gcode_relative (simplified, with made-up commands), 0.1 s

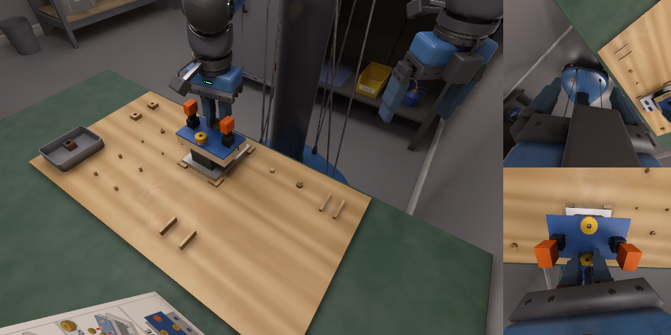R 353 -298 106, 0 0 -100, -46 -89 0, 24. L 468 40 202, 0 0 -100, 0 -100 0, 94. Base. Camera 823 -280 481, -66 8 -74, 10 99 2

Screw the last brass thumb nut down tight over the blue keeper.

T1 G91 G1 X0.0 Y0.0 Z-0.5 A0.0 B0.0 C-10.4 S0.2
